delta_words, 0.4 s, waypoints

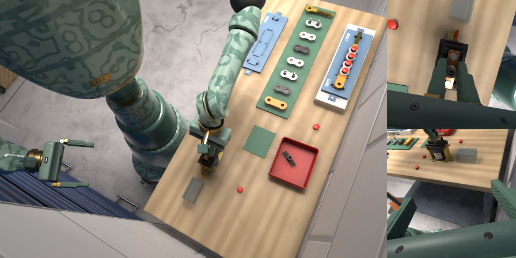R -434 746 195, 91 42 0, -1 3 -100, 110. L -74 811 242, -15 95 -28, -88 0 48, 15. Base. Camera 925, -14 92 36, 99 15 0

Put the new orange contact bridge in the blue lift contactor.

R right 0 L down 12 away 1 tipaway 0 close 15 B500500500
